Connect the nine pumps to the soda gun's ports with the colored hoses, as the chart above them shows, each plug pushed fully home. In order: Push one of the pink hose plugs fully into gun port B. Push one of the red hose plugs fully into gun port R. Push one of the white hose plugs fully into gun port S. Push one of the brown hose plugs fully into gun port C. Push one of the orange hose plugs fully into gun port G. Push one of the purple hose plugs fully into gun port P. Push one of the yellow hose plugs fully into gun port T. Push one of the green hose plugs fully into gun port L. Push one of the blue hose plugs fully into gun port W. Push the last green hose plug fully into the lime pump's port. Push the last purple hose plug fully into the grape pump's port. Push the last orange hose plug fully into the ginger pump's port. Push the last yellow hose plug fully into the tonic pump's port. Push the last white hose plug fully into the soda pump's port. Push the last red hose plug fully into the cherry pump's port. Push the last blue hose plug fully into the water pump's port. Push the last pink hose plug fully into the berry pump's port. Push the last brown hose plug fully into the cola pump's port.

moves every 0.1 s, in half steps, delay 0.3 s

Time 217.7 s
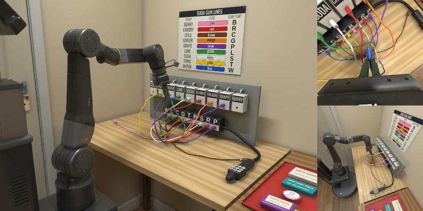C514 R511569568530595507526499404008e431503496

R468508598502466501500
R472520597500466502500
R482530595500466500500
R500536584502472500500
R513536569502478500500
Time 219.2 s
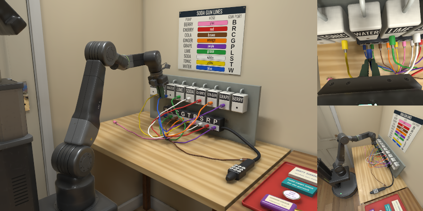C514 R506578612522595522572499430008e441513524

R501498494
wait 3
R507498511500498502500
R513496519502498501500
R515498521
R512498516
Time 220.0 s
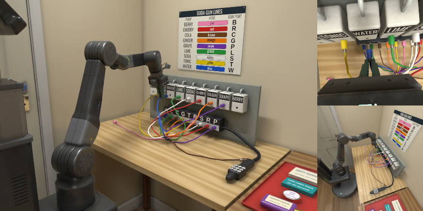C514 R507578613521595522572500431008e441514525

R514498513
R514498513
R516498517501500498500
R517500519503500497500
R520500524
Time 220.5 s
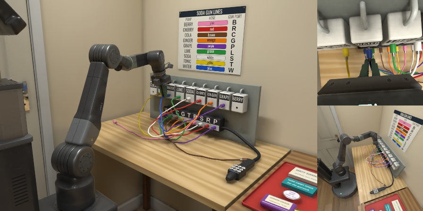C514 R511578617521595522572500431008e445517529

R525502527507498494500
R520502522
hold
hold
R512500514507500496500
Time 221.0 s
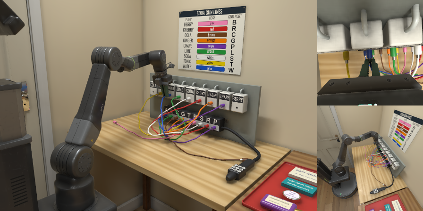C514 R512578618520596521572500431008e446519532

R506500507
R500500502505500497500
R498500499503500497514
hold
hold
hold
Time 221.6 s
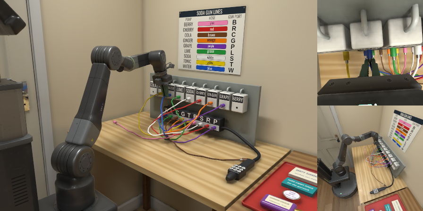C514 R512578618521595522572500431008e445518531

hold
R499498496500500500500
hold
hold
hold
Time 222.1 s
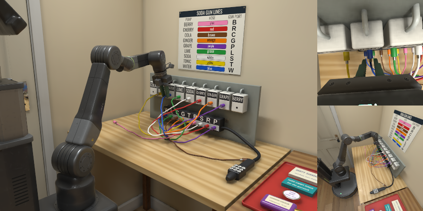C514 R512578619522595523572500431022e445517530

R491484488500494500500
R479468480500488500500
R462452478500480500500
R448450482500472500500
R437460495500466500500
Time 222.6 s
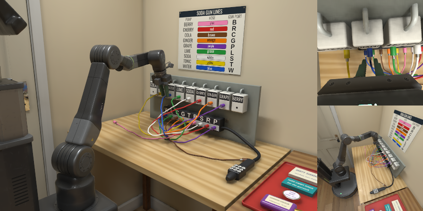C514 R510575617521595523575500434022e444516528

R430476509500464502500
R428490518500464502500
R426500518500464500500
R426508518500466500500
R426514518500466500500
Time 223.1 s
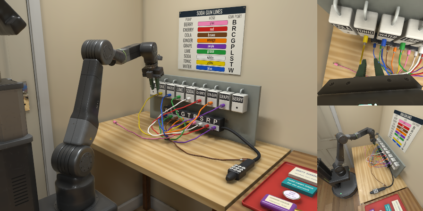C514 R493567617512595529591501460022e437511522

R426520518500464500500
R426528516500464502500
R430538515500464502500
R432548517500464500500
R434560516502466500500
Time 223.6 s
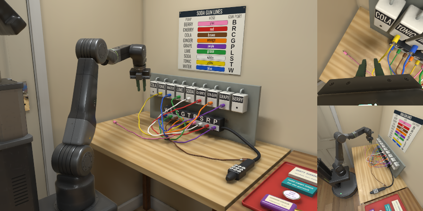C514 R473572623502595531600500492022e432510521

R435572514500466500500
R439578511500464500500
R439582513500466502500
R439582513500466502500
R441582512500466500500
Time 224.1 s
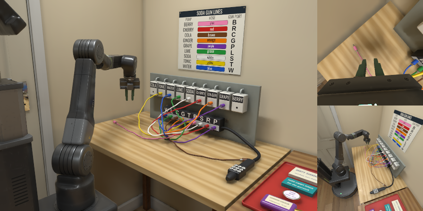C514 R455590628492595530597500525022e428512526

R445574509500468500500
R452564507500474500500
R466546506502480500500
R478528503502488500500
R487514499500494502500
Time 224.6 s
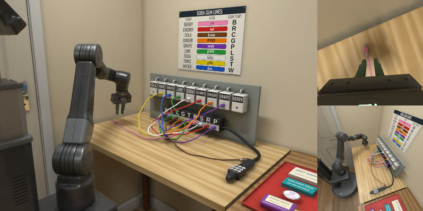C514 R440611632484595526585500552022e426517535

hold
R501498498500500500500
R501496498
R501498498500500500497
R502510500
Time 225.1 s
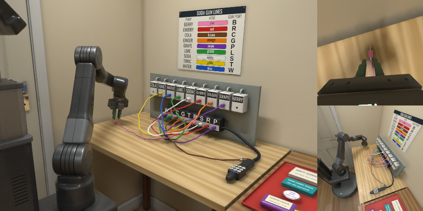C514 R437615632482595525582500557022e425518537

R504522499501500498496
R504530499501502498500
R503530497
R501526498
R501518496
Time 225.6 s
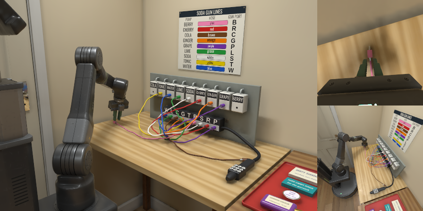C514 R438619633483595526582499557018e425519539

R501508498
hold
hold
R500498498500500500482
hold
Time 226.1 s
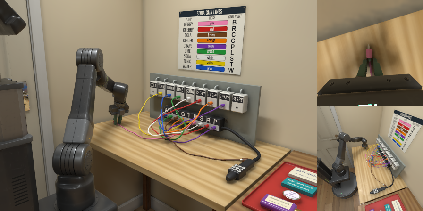C514 R438624633483595526583499556018e425521541

hold
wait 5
R500476498500502500500
R501454496500506500500
R512438489500508500500
R524434480500512500500
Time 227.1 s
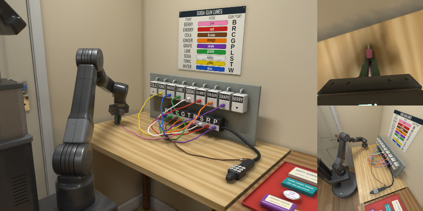C514 R438624633483595526583500556008e425520540

R537428473500516500500
R545426466500518500500
R551426463500518500500
R551428463500518500500
R551428463500518500500
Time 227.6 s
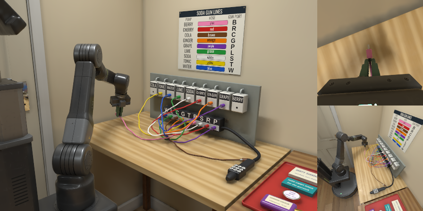C514 R444607628486595527588500547008e427514529

R550426461500518500500
R550426461500518500500
R550428461500518500500
R552432461500518500500
R558434457500520500500
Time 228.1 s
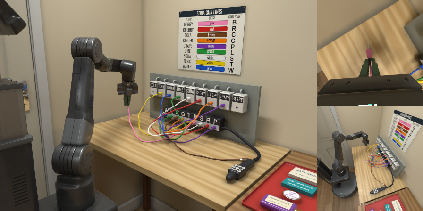C514 R457587618491595529595500531008e429508516

R564444451500520500500
R572454448500520500500
R578470442500522498500
R584484438500522498500
R585494436500522500500
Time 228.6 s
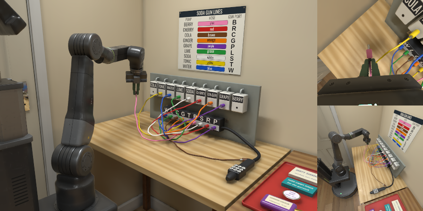C514 R473570607496595531599500514008e431505507

R587498436500520500500
R587498434500520498500
R587500434500522498500
R587500436500522500500
R587500436498520500500
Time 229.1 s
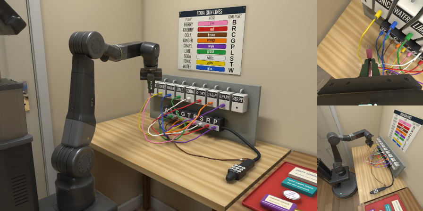C514 R496567590502595531600500494008e434504501

R587500436498520500500
R587498436500522498500
R587498436500522498500
R587498436500520498500
R587500436500520500500
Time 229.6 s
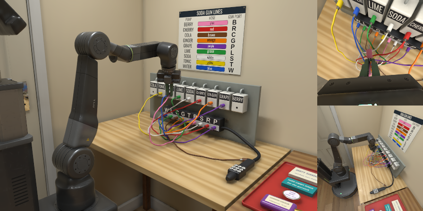C514 R520568572508595530597501474008e441505500

R585500434500522500500
R585500434500522498500
R585498436500522498500
R585500436500522500500
R587504436500520500500
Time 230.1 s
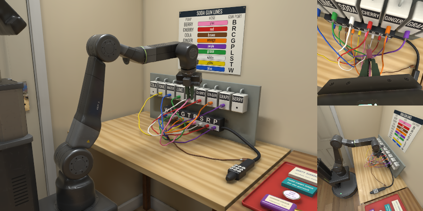C514 R543568554514595528590500455008e452508499

R586512440500520498500
R585520451500520498500
R577530479500518498500
R568536508500516498500
R548532521500510498500
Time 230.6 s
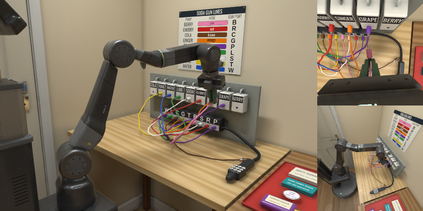C514 R567570537519595525579500439008e468514500

R529520518500506500500
R511506510
R501500504
hold
hold
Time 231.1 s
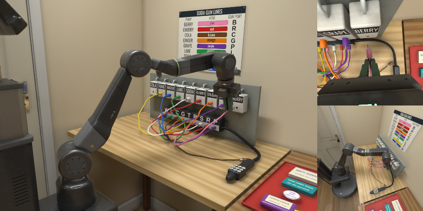C514 R582577539521595522572500431008e479522504

hold
hold
R494498501
hold
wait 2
R507500511498500500500
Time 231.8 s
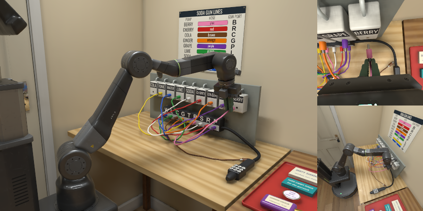C514 R581577539521595523572500431008e478522504

R515502521
R518502522498500500500
R514500515
R512498514
R512498516
R515498519
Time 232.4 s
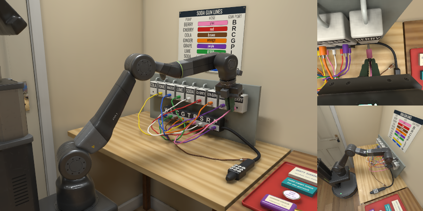C514 R585578543521596521572500431008e483526507

R518498522503500497500
R520500524
R523500527506502492500
R520502524
hold
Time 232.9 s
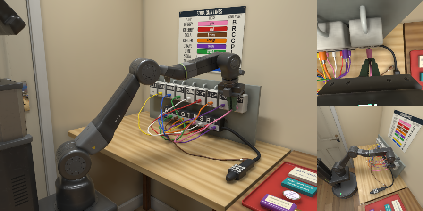C514 R587578545519596520572500431008e487531510

hold
R512502516504500493500
R504502509505500495500
R499500504503500495500
R496500501501500498514
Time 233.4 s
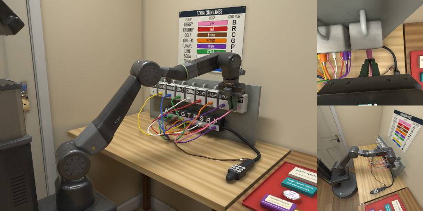C514 R588578545519596520572500430008e488531510

R496500501
R496500501
hold
hold
hold
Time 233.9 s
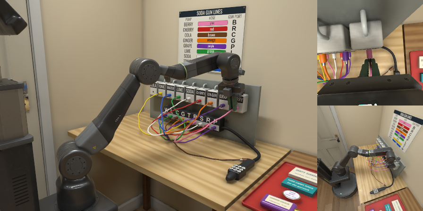C514 R587578546521596520572499430014e486529510

hold
hold
hold
R489482490500504500500
R480466478500510500500
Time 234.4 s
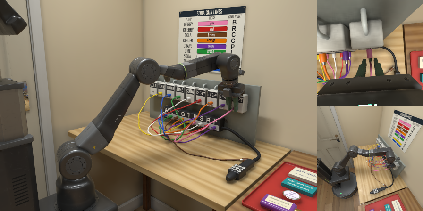C514 R587578545521596521572500430022e485529509

R476446461500518500500
R478442450500524500500
R490462441500530500500
R503492437500536500500
R510526438500536500500
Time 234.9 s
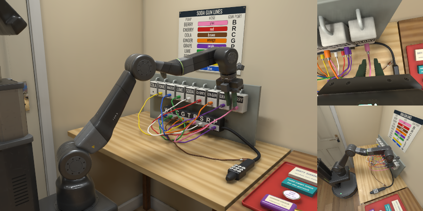C514 R583569538523596518563500422022e480523505

R508548438500536498500
R506564441500536498500
R507570443500536498500
R506578447500536500500
R505584452500536500500
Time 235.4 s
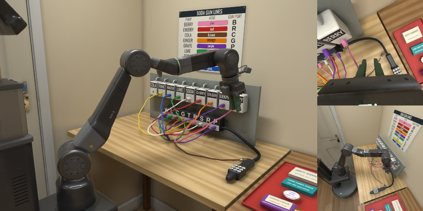C514 R585577521529595510534500406022e477520500

R505592460500536498500
R503594468500534498500
R500590482500528498500
R499582488500524498500
R499560494500518500500
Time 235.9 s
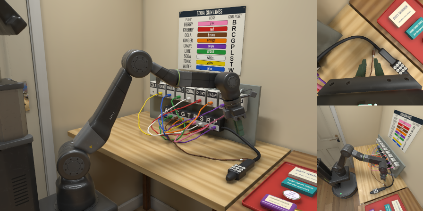C514 R587601509531595500501500400022e480521498

R499538496500510500500
R498516499500504500500
hold
hold
R498498500
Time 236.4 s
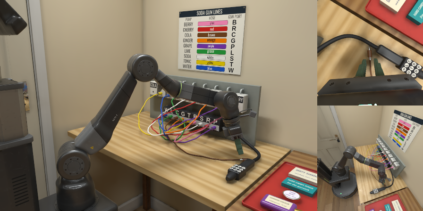C514 R587615508530595496487500401022e484525499

R498500500500500500497
R498512500
R496522501
R496530501500502500496
R498530500
R498526500
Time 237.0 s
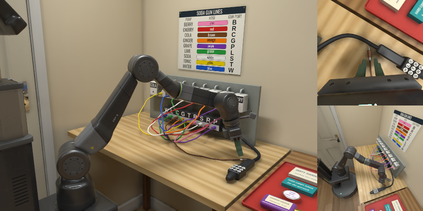C514 R587618508530595496487500401019e485525500

R498518500
hold
hold
R498498500500500498482
hold
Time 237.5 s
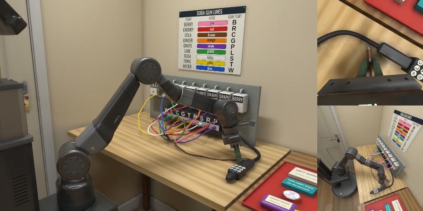C514 R587624508530595495486500401018e487527501

hold
hold
hold
hold
hold
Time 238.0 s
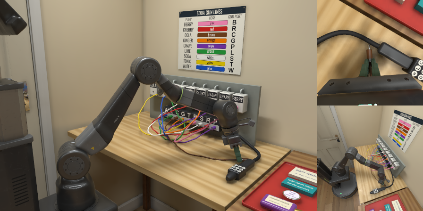C514 R587624508531595495486500401008e487527501

hold
R496478499500498500500
R496456501500496500500
R493436506500494500500
R488426511500492500500
R481418517500490500500
R477414522500490500500
R475412525500488500500
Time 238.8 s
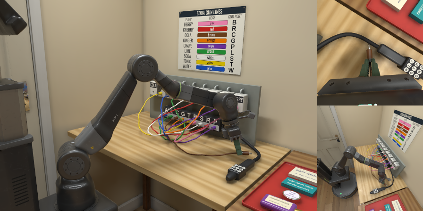C514 R586612509531595497490500400008e482523500

R475412523500488500500
R475412523500488500500
R475412525500488500500
R473412525500488500500
R472412527500488502500
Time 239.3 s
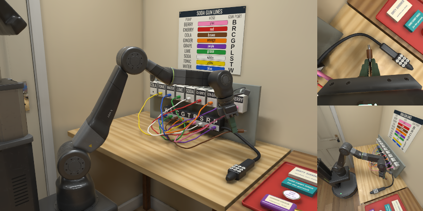C514 R580589515531595500501500400008e472517499

R465418535500488502500
R455428544500486500500
R442446557500484500500
R432466566500486500500
R427488573502486500500
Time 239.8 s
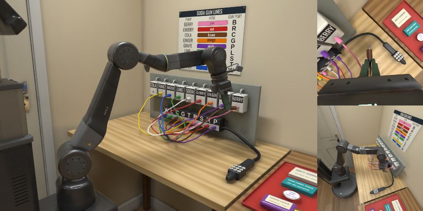C514 R572567525531595504513500401008e464513499

R424498576502486500500
R422502577500486500500
R421504575500486500500
R423504574500486502500
R423502574500486502500
